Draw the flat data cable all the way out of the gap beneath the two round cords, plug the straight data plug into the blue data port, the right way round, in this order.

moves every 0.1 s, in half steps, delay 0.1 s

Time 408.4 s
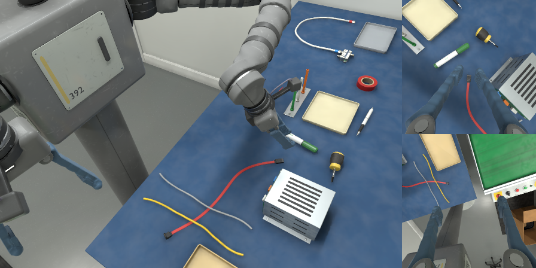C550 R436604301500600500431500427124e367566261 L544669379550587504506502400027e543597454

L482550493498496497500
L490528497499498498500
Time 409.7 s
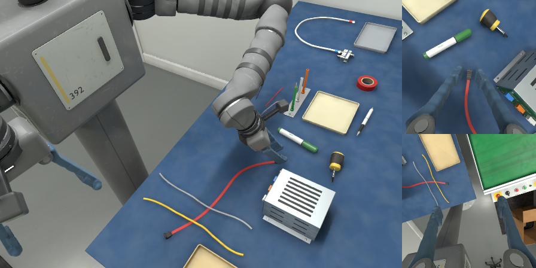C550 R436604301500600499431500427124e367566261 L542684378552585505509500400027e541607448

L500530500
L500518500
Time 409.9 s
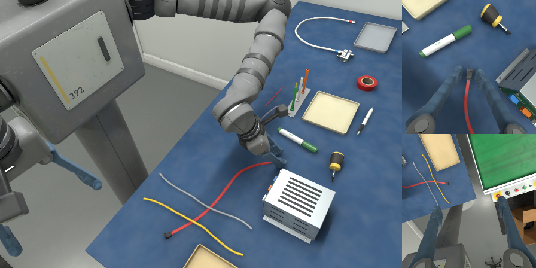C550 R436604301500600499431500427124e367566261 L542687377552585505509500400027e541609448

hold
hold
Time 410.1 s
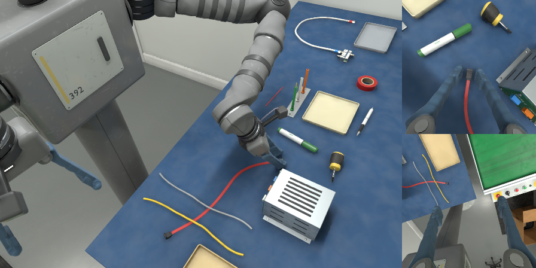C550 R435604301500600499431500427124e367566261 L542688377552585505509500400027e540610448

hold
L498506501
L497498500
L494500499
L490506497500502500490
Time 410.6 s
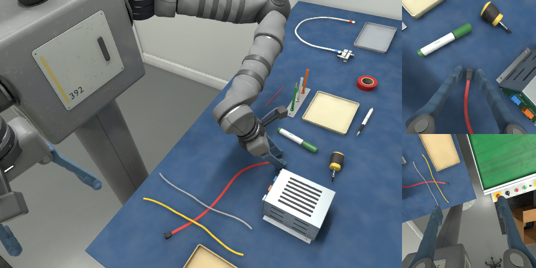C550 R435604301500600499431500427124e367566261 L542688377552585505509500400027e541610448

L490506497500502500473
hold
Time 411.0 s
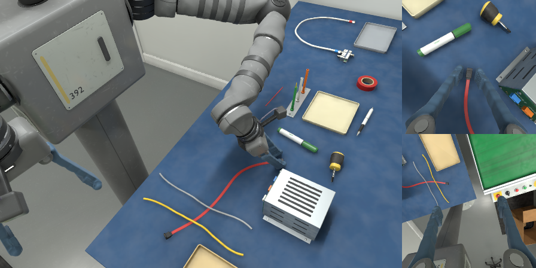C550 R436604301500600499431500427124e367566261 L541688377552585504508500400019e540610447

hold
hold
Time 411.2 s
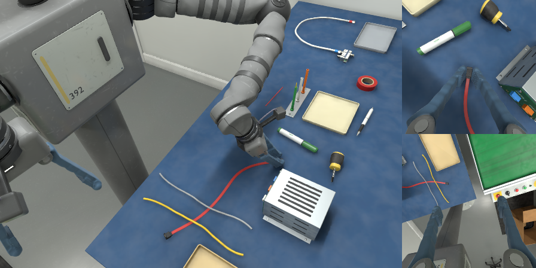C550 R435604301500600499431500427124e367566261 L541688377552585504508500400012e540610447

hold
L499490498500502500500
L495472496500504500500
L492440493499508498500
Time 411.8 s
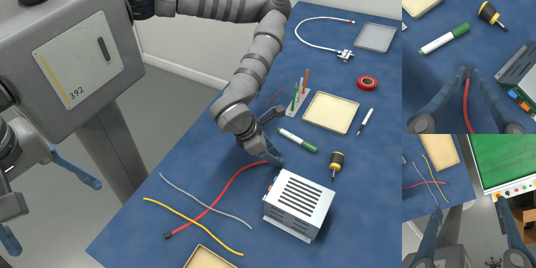C550 R436604301500600499431500427124e367566261 L540685376552585503506500400012e541608447

L472378489502516496500
L465372486501518494500
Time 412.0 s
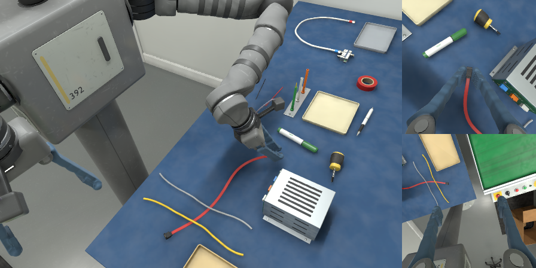C550 R436604301500600499431500427124e367566261 L539677376553585501502499400012e542604447

L460370482501518494500
L457370479501518494500
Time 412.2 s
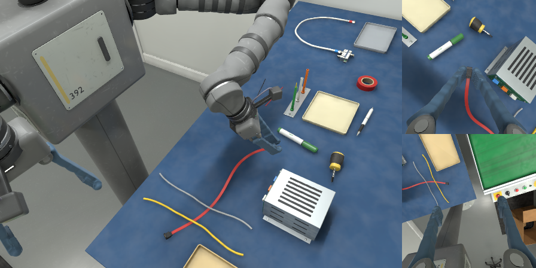C550 R436604301500600499431500427124e367566261 L536667375554584498498499400012e543598447

L453372477501518494500
L454372474502518493500
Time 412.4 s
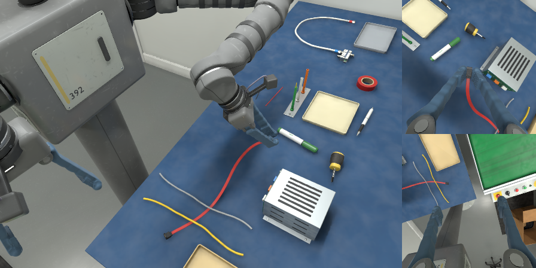C550 R436604301500600499431500427124e367566261 L533657373556583495492499400012e543591445

L454374472501518492500
L457378469500520493500e483374463
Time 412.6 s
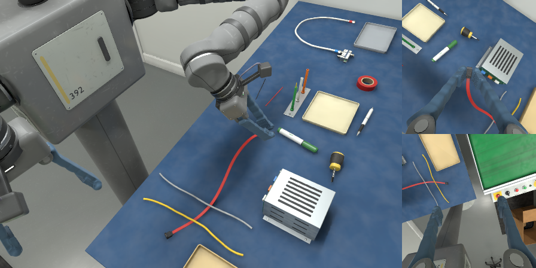C550 R436604301500600499431500427124e367566261 L529647371557582492487499401012e543583442

L461380467501520494500e479382471
L462384466499520496500e476396478
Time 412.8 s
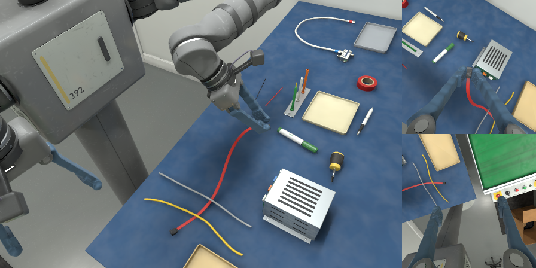C550 R436604301500600499431499427124e367566261 L526637369558581489482499402012e542574438

L465386463499520496500e477416482
L471390464499520496500e478430491
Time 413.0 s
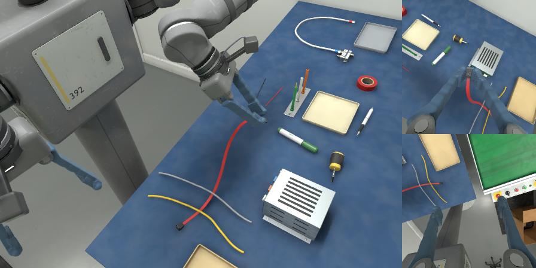C550 R435604301500600499431499427124e367566261 L523628366558580486477500403012e541565436

L474396465499522496500e481442494
L475402463499522496500e484452495
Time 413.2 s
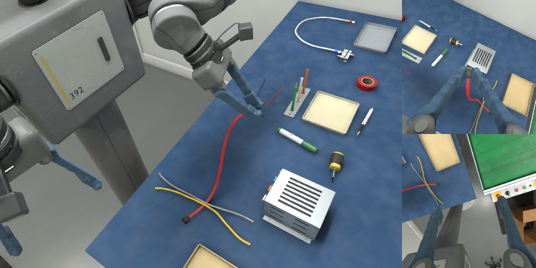C550 R436604301500600499431499427124e367566261 L520619363559579482471500404012e539559435

L474408457499524496500
L466420443498524497500
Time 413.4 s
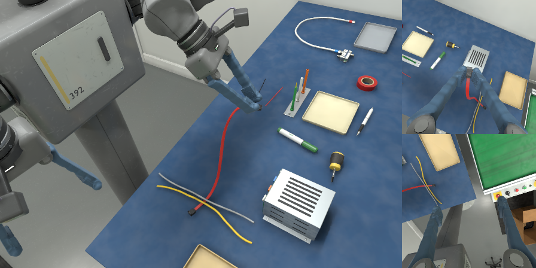C550 R436604301500600499431500427124e367566261 L518612361558579479466500406012e538555435

L455434432498524497500
L446446420498524497500e480482435
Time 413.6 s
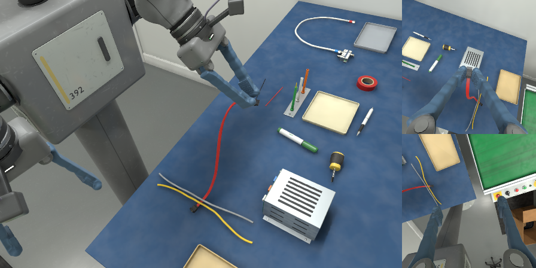C550 R436604301500600499431500427124e367566261 L516605357558578475460500408012e536552434

L440458415498526497500e479490424
L438468412499526498500e479500418
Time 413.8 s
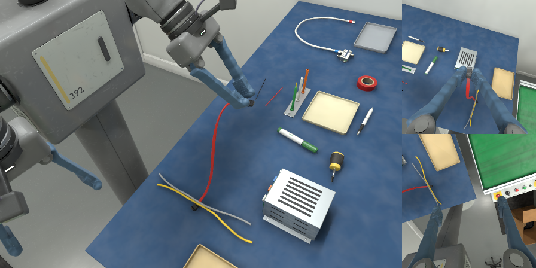C550 R436604301500600499431499427124e367566261 L512600351556577471454500411012e534549429

L434476410499526498500e477504415
L432492408497524500500e476514413
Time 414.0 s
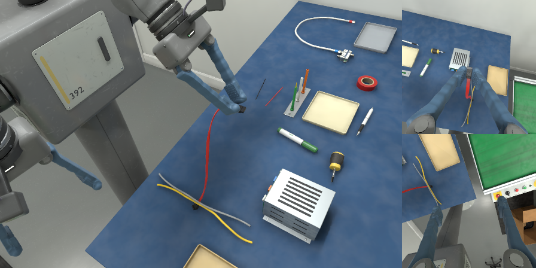C550 R436604301500600499431499427124e367565261 L507597344555577467448500414012e533549423

L430506408497524500500e476526411
L426518406498528501500e477544408
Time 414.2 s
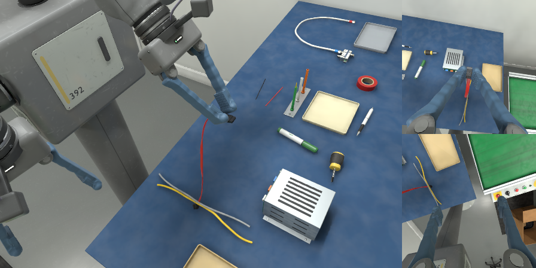C550 R436604301500600499431499427124e367565261 L502596337553577464443501418012e531549416

L422524404498532501500e478558407
L418528399500538500500e476572406
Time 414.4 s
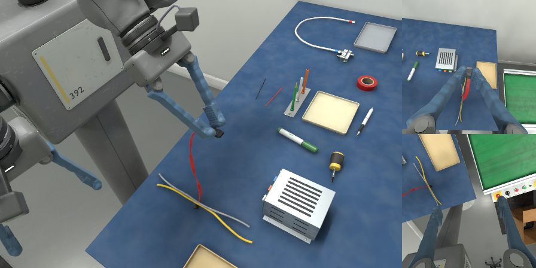C550 R436604301500600499431499427124e367565261 L497597330550577460438500422012e529551408

L414528394497542500500e474584407
L412530394497544500500e471594410
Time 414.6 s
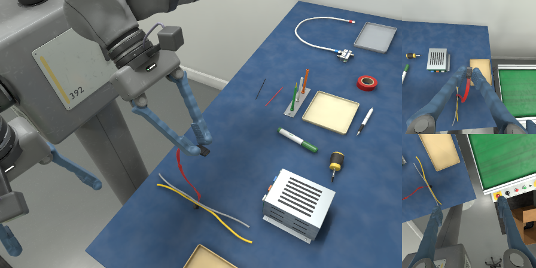C550 R436604301500600499431499427124e367565261 L490599322546577456431501428012e527556401

L412530394497546500500e466602413
L411532396498546501500e462606421
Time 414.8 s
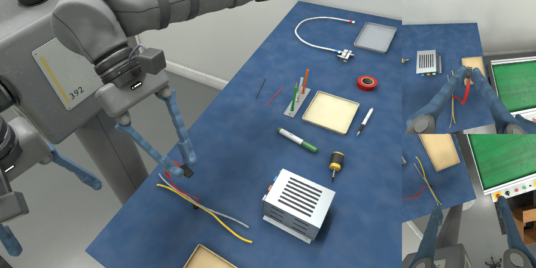C550 R436604301500600499431499427124e367565261 L484601314541577451423501436012e524563394

L416528403498544501500e459604428
L433514423497536500500
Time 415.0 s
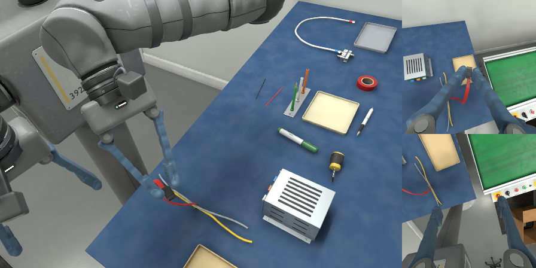C550 R436604301500600499431499427124e367565261 L477604306535577447416501446012e521570387

L451494444497526500500
L475472469497516500500
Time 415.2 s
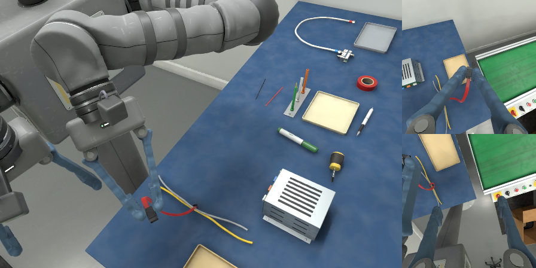C550 R436604301500600499431499427124e367565261 L471606299529577443410500456012e518577382

L492458489
L512446513
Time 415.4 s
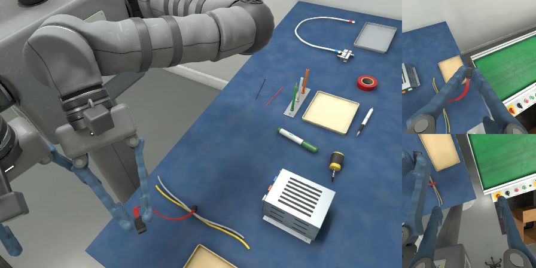C550 R436604301500600499431499427124e367565261 L468604295526577441408500460012e516579380

L529438533
L543434548e534460547
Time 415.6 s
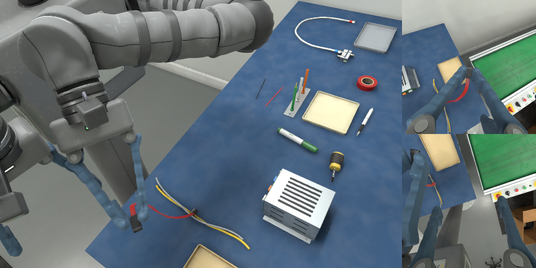C550 R435604301500600499431500427124e367566261 L468600295525577441408500462012e516577380

L548434554
L543446548
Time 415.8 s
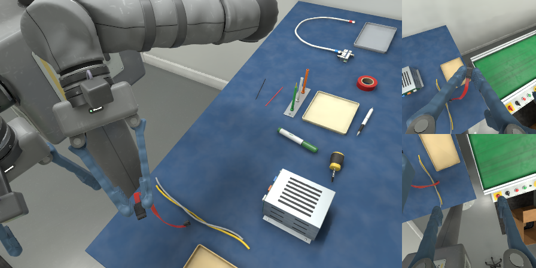C550 R436604301500600499431500427124e367566261 L471595299525576440407500462012e519573384

L536458538
L522474523
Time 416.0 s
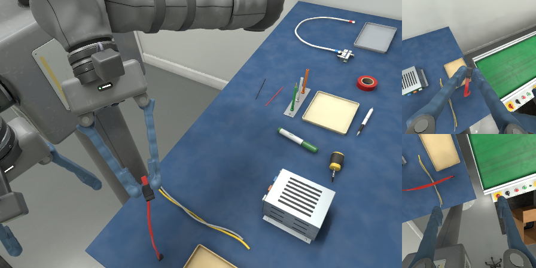C550 R436604301500600499431500427124e367566261 L475590303524576440407500462012e522571388

hold
hold
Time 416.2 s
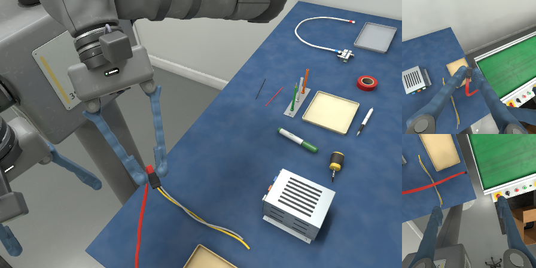C550 R436604301500600499431500427124e367566261 L477588305524576440407500462012e523569390

hold
hold
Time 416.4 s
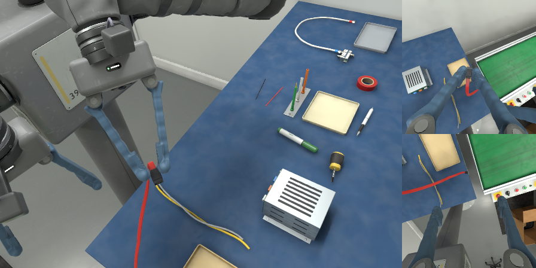C550 R435604301500600499431500427124e367566261 L477587306525576440408500462012e524568391

hold
hold
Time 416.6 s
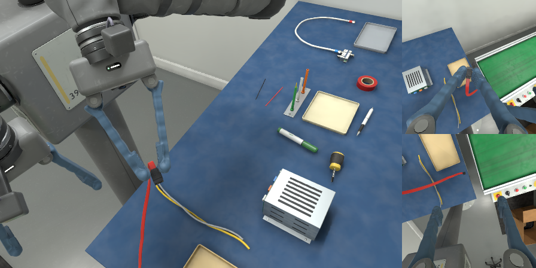C550 R436604301500600499431500427124e367566261 L477587306525577440408500462012e524568391

hold
hold
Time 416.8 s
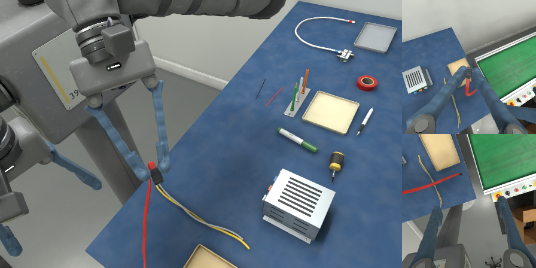C550 R436604301500600499431500427124e367566261 L477587306525577441408500462012e524568391

hold
hold
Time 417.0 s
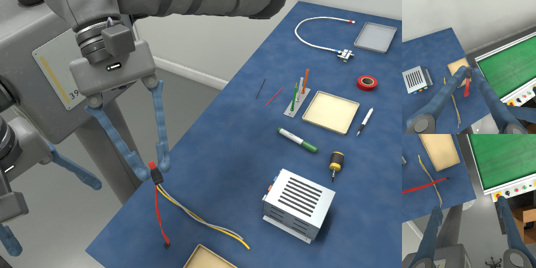C550 R436604301500600499431500427124e367566261 L477587306525577441408500462012e524568391

hold
hold
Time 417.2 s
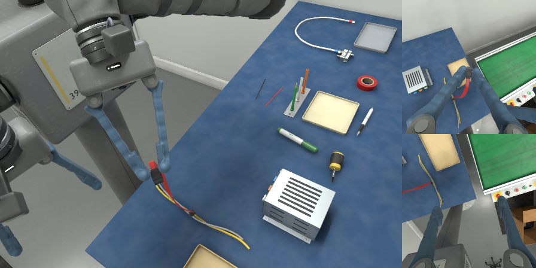C550 R436604301500600499431500427124e367566261 L477587306525577441408500462012e524568391

hold
hold
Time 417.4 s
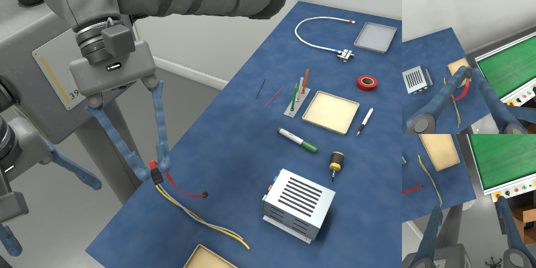C550 R436604301500600499431500427124e367566261 L477587306525577441408500462012e524568391

hold
hold
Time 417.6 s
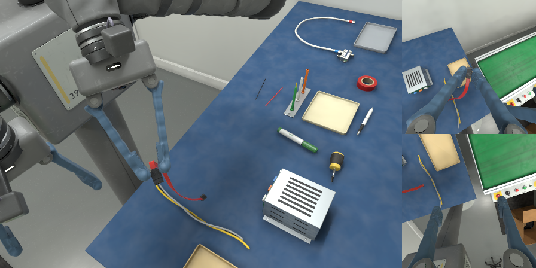C550 R436604301500600499431500427124e367566261 L477587306525577441408500462012e524568391

hold
L505502514501498502500
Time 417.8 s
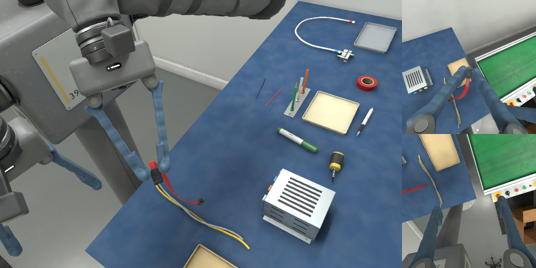C550 R436604301500600499431500427124e367566261 L477587306525577441408500462012e524568391

L511502532502496503500
L522504561505494504500e527484547
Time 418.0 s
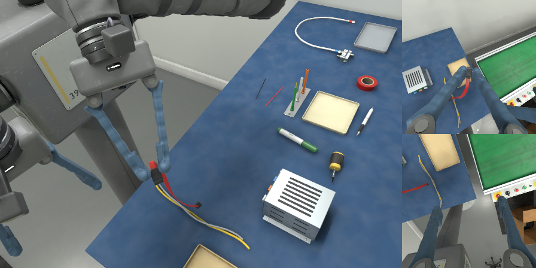C550 R435604301500600499431500427124e367566261 L477587306525577441408500462012e524568391

L531506586509492506500e537478567
L540510608512488506500e543472585
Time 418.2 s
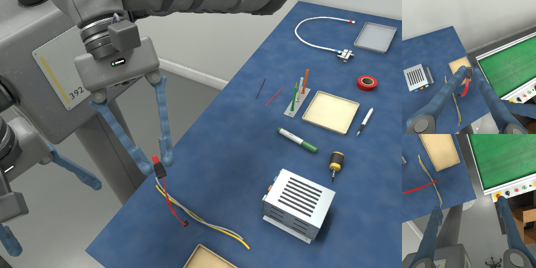C550 R435604301500600499431500427124e367566261 L479588310525577441408499460012e526567394

L545510621513486508500e544468600
L546512630513486508500e544468610
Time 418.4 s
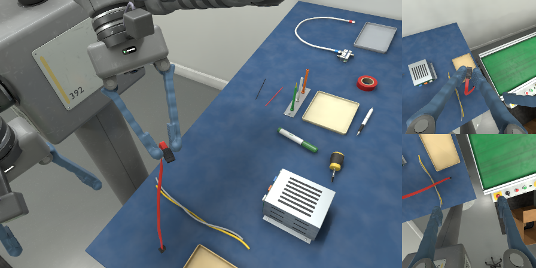C550 R436604301500600499431500427124e367566261 L481588317525579444409499458012e529565400

L547512632514486509500e539470618
L547512634514486509500e535474621
